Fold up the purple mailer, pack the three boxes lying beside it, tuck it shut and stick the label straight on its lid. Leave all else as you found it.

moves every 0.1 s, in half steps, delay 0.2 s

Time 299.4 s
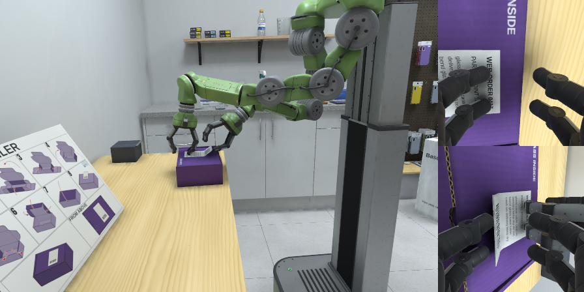C515 R490572528424561479439421494032t518477646i518524646m482525646r482468647e601549583 L462576525483599499402483491040t518528647i518472646m482472646r482528646e545520500

Rr500505500
Rr500506500
hold
R500498500
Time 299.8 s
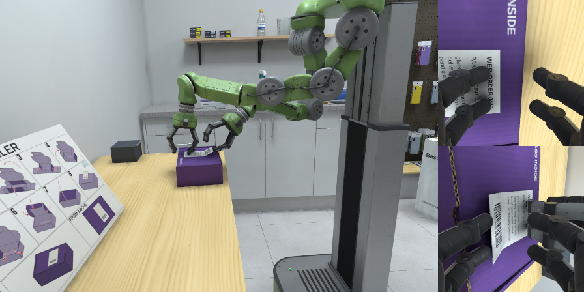C515 R490572528424561479439421494032t518476646i518524646m482525646r482472647e601549583 L462576525483599499402483491040t518528647i518472646m482472646r482528646e545520500

hold
R500498500
hold
hold
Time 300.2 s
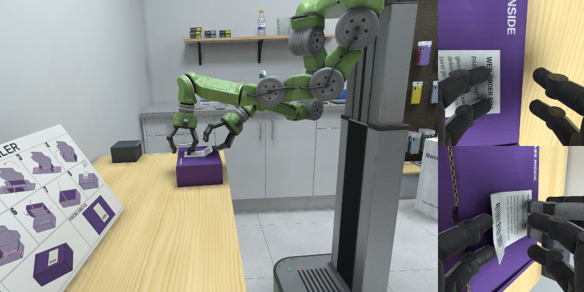C515 R490571528424561479439421495032t518476646i518524646m482525646r482476647e601549583 L462576525483599499402483491040t518528647i518472646m482472646r482528646e545520500

Li500497502
R511498502
R529494507 Lm500497502
R537490524t500494500i500506500m500506500r500494499 L506504499
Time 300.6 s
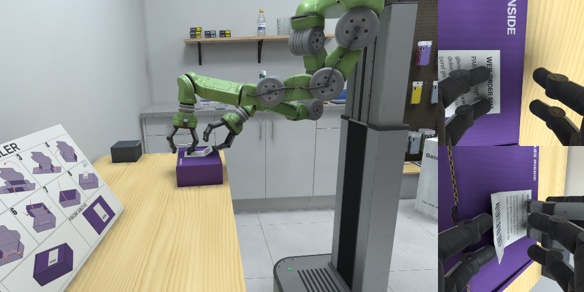C515 R490571528424561479439421495032t518476646i518524646m482525646r482476647e601549583 L462576525483599499402483491040t518528647i518472646m482472646r482528646e545520500

R532486550t500489500i500512500m500511500r500488499 L511482498e509506497
R528488567t500488500i500513500m500513500r500487500 L528474502e523514498
R527500571t500492500m500509500 L550478505i500500499m500500499
R528510569 L555500503i500502498m500502498
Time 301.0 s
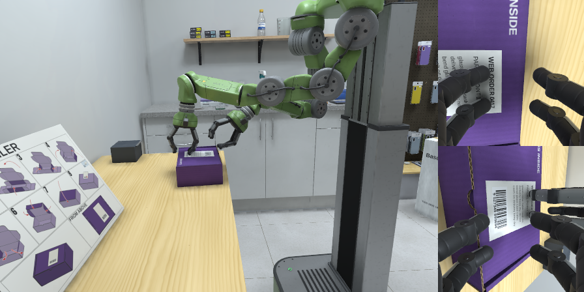C515 R496569534424561479439421494043t518470646i518529646m482529647r482471646e608548587 L463575525483599498402483491041t518528647i518471648m482471648r482528646e546521500

R528514569e560494490 L535516502
R525516570 L513526499
R522518572 L500524500
R515512556 L498516499
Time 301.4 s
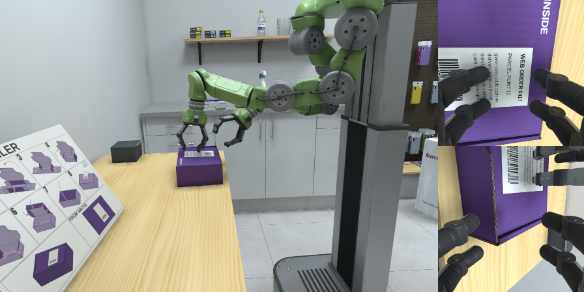C515 R502571550424561478439421494059t518462646i518537646m482538646r482462647e622545588 L472574526482598498402482491040t518528647i518472647m482472647r482528646e553526499

R509506526
Li500500501m500500501
hold
hold
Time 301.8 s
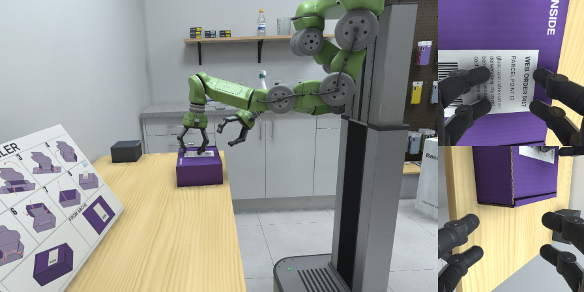C515 R506573561424561479439421495059t518462646i518537646m482538646r482462647e630543581 L472577526483598499402483491039t518528647i518473646m482473646r482528646e553527499

hold
L504500498i500498501
L508480498i500498502m500499502
L525470502m500498501
